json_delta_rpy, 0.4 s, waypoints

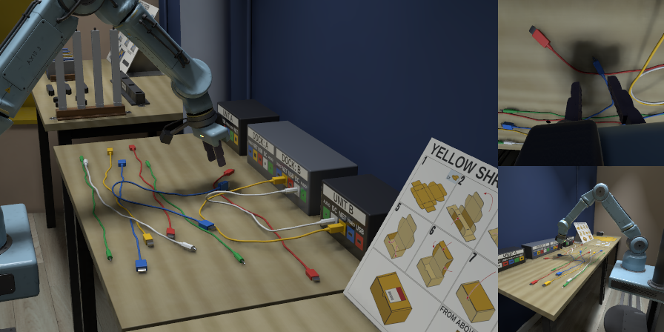R 608 130 77, 26 5 -96, 21 -98 1, 36. Base. Camera 126 -1444 608, 32 89 -32, 94 -34 0

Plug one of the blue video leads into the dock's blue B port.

{"arm": {"position": {"x": 5.0, "y": -16.8, "z": -19.3}, "rotation": {"roll": 0.0, "pitch": 0.3, "yaw": 13.1}, "grip": 0.34}}
